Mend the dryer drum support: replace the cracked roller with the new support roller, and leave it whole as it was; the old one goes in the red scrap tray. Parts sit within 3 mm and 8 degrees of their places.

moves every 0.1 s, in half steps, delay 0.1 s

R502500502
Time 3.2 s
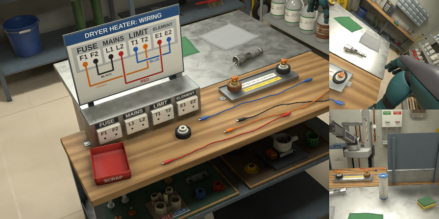C535 R631684656500600501473499596093t515490622i521603619m504605623r487605619l472601598e649645609

B499503501
B498510504
B496520507
B493529510
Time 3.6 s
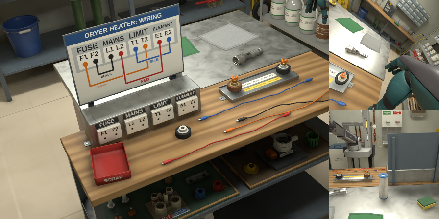C535 R628684655500600501472499596093t515490622i521603619m504605623r487605619l472601598e646645608

B491537513
B490544516
R498500500 B488550518
B488552519
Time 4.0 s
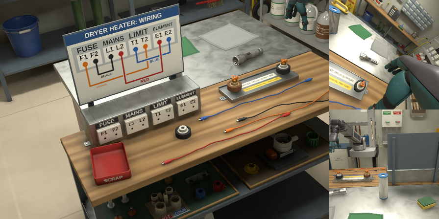C535 R608684645500600501468499595093t515490622i521603619m504605623r487605619l472601598e627645598

B487554520
B487553520
B488552519
B489547517
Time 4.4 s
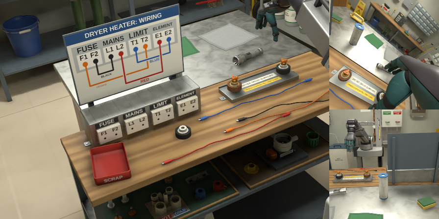C535 R573683626500600501462499592093t515490622i521603619m504605623r487605619l472601598e599645582

B490541515
B492534512
B495525508
B497514505
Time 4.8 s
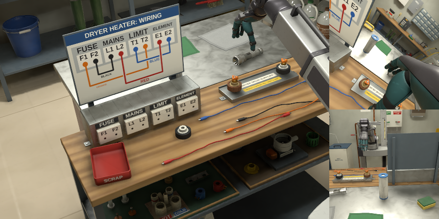C535 R552683612501600501458499591093t515490622i521603619m504605623r487605619l472601598e578645569

hold
hold
hold
hold
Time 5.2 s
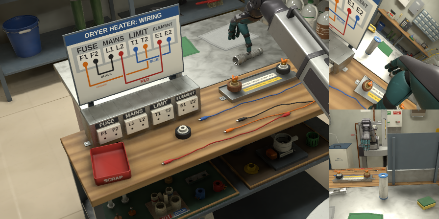C535 R550683611500600501458499591093t515490622i521603619m504605623r487605619l472601598e574645566

hold
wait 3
Ri501500500r500490503l500497501
Ri502500500m501500500r500466500l501481506
Rm502500500r502438482l505453501
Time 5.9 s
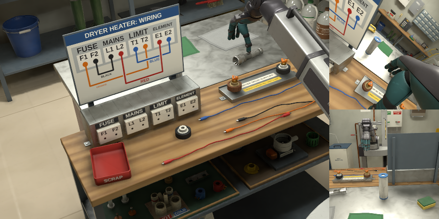C535 R549683611500600501458499591093t515490622i522603619m504605623r487600621l472600599e574645566

Ri502500500m502500500r503441465l509438479
Rr504460459l509451470
Rr503485473l507475471
Rl502494488
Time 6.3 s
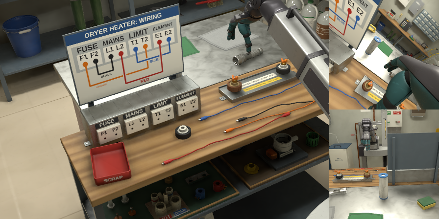C535 R549683611500600501458499591093t515490622i524603619m506605623r491534587l480536581e574645566

Rt500501500m500499500r500498495l502498493
R500510508t500504500i500497501m500496500r500499497
R499522518t500508500i500494502m500492500
R498538532t500510500i500491503m500490500
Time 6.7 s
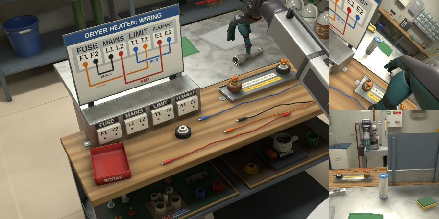C535 R549685612500600501458499591093t515492622i524602620m506603623r491531579l481532571e574645567

R498554542t500511500i500492502m500489500
R496566550t500511500i500491502m500489500
R495574554t500511500i500491501m500489500
R496576550500498502500t500509500i500490501m500495500
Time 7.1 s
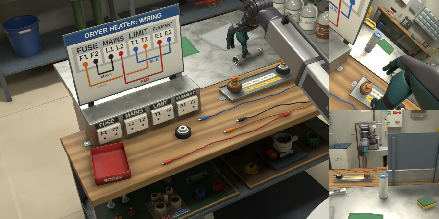C535 R548695620500600501458500591073t515504622i524593622m506591623r491531578l482532571e573654574

R496576538t500506500m500495500
R499574526500500500500t500497500i500498500m500499500
R501568516t500508499i499494500m500491499r500499497l501500498
R502556508t500496500i500499500m500498500r500500499l501501500
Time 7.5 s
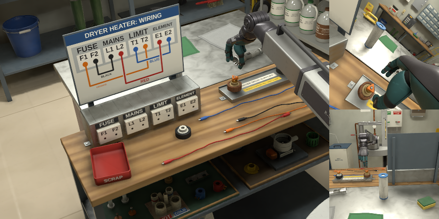C535 R548714629500600500457500590058t515511622i524584623m506584623r491531578l482532571e573668582

R500540504t500501500i500499500r500501500
R500524502t500504500i500497500m500498500r500500501
Rt501520496i499490499m500490498r500499496l501499498
Rt500500499i500501500m500501500r500499500l500500501
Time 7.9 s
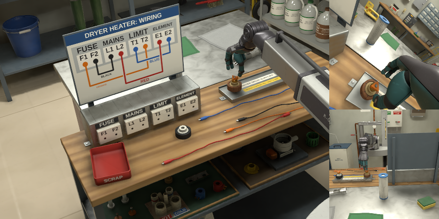C535 R547722629500600500457500590054t515513622i524581623m506581623r491532578l482532570e573676583

Rt500495500
Rt499490502i501501500m500501501r500501502
R502508500t500500501i500495500m500496500
R500520500t500506500i500492500
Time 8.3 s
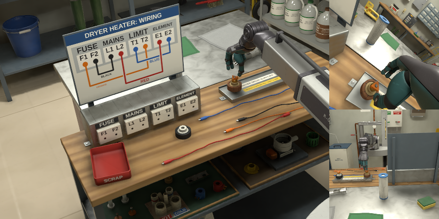C535 R548722629500600500457500590050t515514622i524579623m506579623r492531578l481532571e573677583

R500524500t500510500m500495500
R500522500t500503500i500496500m500495500
R500518500
R500516500t500501500
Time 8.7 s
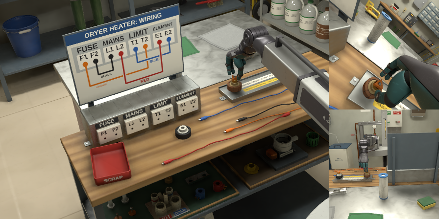C535 R547727629500600500457500590036t515521622i524572623m506572623r492532578l481532571e573680583

R500512500t500503500i500498500l501500500
R500508500t500499500i500499500
Rt500502500
R502502502i500501500
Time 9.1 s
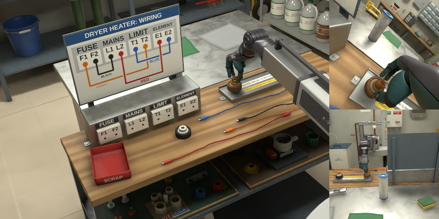C535 R547729629500600500457500590034t515522622i524570623m506571623r492532578l482532571e572683582

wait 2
Rt500501500i500499500
Rt500504500i500495500m500496500
Rt500505500
Rt500505500i500494500m500496500
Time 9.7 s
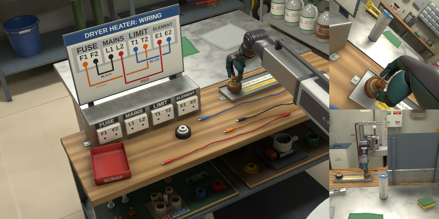C535 R547729629500600500457500590031t515524622i524570623m506571623r492532578l482532571e573683582

Rt500505500i500494500m500496500
Rt500505500i500494499m500496500
Rt500505500i500499500m500496500
Rt500505500m500496500
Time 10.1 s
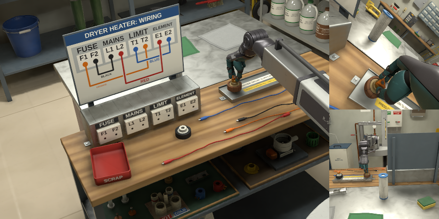C535 R547729629500600500457500590020t515530622i524564623m506566623r492532578l482532571e573683582

Rt499500500m500496500
Rm500496500
Rm500495500
Rt500502500i500497500m500499500
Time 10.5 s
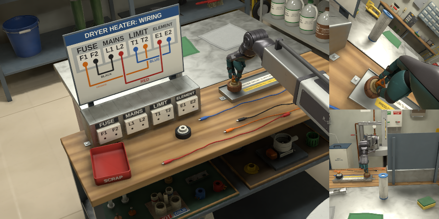C535 R547729629500600500457500590015t515532622i524564623m506560623r492532578l482532571e573683582

Rt501511497i499493499m500496498r500499498l501500499
Rt502519493i498489498m500493496r500499496l501499496
Rm500492496l502499496
Rm500492497r500499496l502499496
Rr500499496l502499496
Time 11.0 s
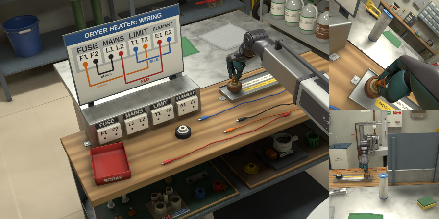C535 R547729629500600500457500590011t514534622i524562623m506558622r492531576l482531567e573683582

Rr500499496l501499496
Ri499491498r500499496l501499496
Rr500499496l501499496
R500494500r500499496
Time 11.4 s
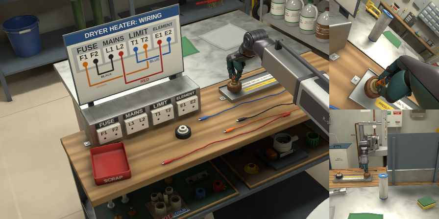C535 R547729629500600500457500590010t514534622i524562623m506558622r492530572l484530563e573683582

R500486500r500499496l500500498
R500482502t503519493i498491498m499492496r500499496
R500480500t503520491i497490497m499491495r500499496l500501499
R504480502r500500496
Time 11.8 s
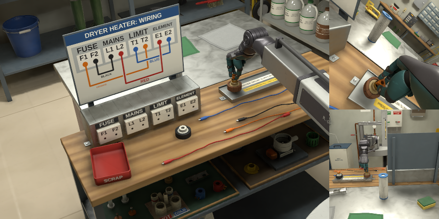C535 R547727629500600500457500590010t515535622i525561623m506558623r492528568l484530559e573681582

R510476506l500501499
R531482518t502518493i498488497m500491497l500501499
R557498529t501514495i498488497m501493497r499500497
R572508538t500514495
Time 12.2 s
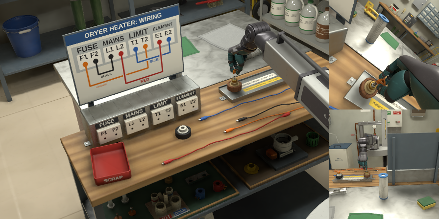C535 R551722631500600500457500590008t516537621i524562623m505557622r492528565l483531557e575677584

R578514540t500516494m500492497
R574524538t501520492m500492497
R564538533t502522490i497488497m500491496
R543550522t502524489m500490495
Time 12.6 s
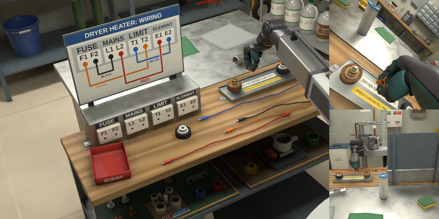C535 R567726638500600500457500590008t515535622i525560622m506557622r492528564l483531556e589680591

R521558511
R510552504t502522490
R502540502t501516494i498491498m500494497
R500528500
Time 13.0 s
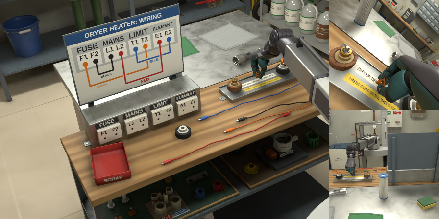C535 R573737642500600500457500590008t515536622i525560622m506557622r492528564l483531556e594690594

R500520500
R500510500t501517493
R500504502
hold
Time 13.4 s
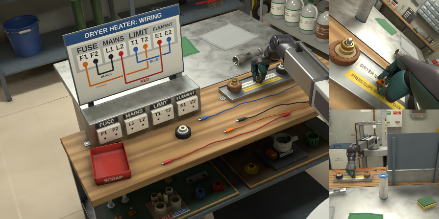C535 R573742641500600500457500590008t515535622i525560622m506557622r492528564l483531556e594694594

Rt501519492i497490497m500493496
Rm500493497
Rt500508497i499496499m500497499r500500499
Rt500499500i500499500m500500501r500500499
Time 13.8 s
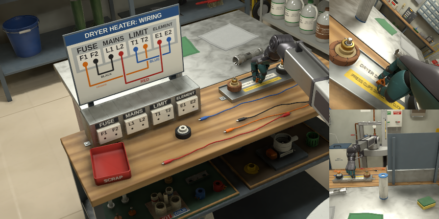C535 R573742642500600500457500590008t515536622i525561623m506557622r492528564l483531556e594694594

Ri500499500m500501500r499500500
R500502500t500498500i499500500r499500500
Rr500500499
Rt500497500i499501500m500502500r500500499
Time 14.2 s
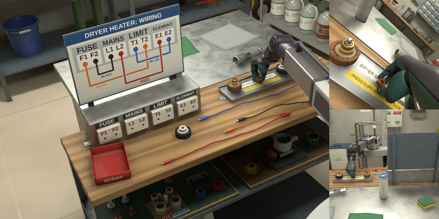C535 R573742642500600500457500590011t516534622i525562623m506559623r491528565l483531556e594694594

Rt500493500i500505500m500507500r500500502l500500502
Rt499489500i499509500m500512500r500501505l500499505
Rt499487500i499510499m501514500r500501506l500501507
Rt499489501i498506499m501512500l500501510
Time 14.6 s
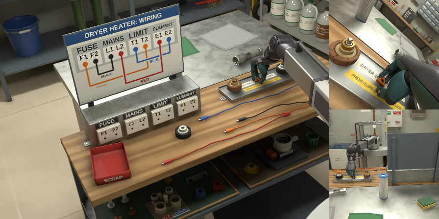C535 R573742642500600500457500590021t515530621i525568624m506564622r492528567l482531558e594694594

Ri499501500m501508500r500502506
Rt500500501m500501501r500502507l500501508
Rt501506499i500499500m500498500l500501505
Rt502516497i500496499m499493499r500500499l501500500
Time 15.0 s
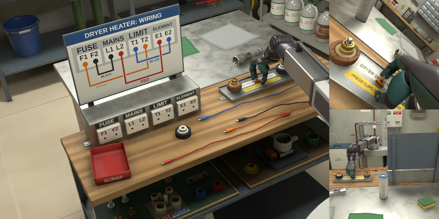C535 R573742642500600500457500590038t515521622i523572623m507576622r492531575l482531568e594694594

Rt502524493i499491498m499489497r500499496l502499496
Rt502522493i499490499m499489497
R500490502t501513496i499492499m500492498r500499496l502499496
R500474502t500501501i500497500m500499501r500499496l501499496
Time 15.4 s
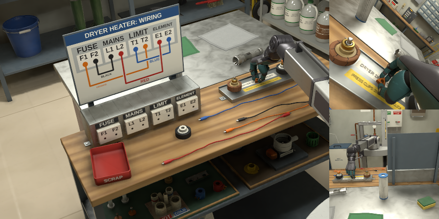C535 R573742642500600500457500590013t516539618i523567622m506566621r492530574l483531566e594694594

R500454500t499491503i500501500m501504502r500499496
R498436500m501505502r500499496l501500497
R476436491t500493502i500502500r500500496l500501499
R449446475t500493502i500500501m500500501r499501503l499502505
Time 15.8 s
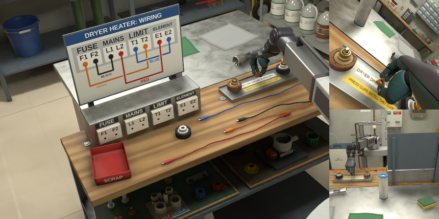C535 R573733641500600500457500590019t515534620i523568623m506568622r492529571l483530562e594686593

R428466464t500493501i500501500m500501500l499501507
R414486458i500501500l499501505
R418506460i500501499r500501503
R430520466i501503500r500501503l500501502
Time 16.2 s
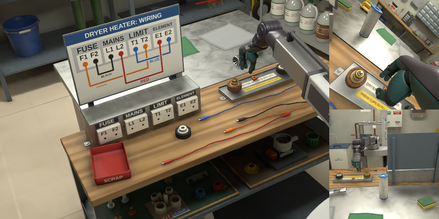C535 R561725635500600500457500590027t515527622i523569624m506569623r491530574l482531566e581679587

R453530478i500501499r500501503
R480534491l500501504
R496526498r500500501
Ri500499500
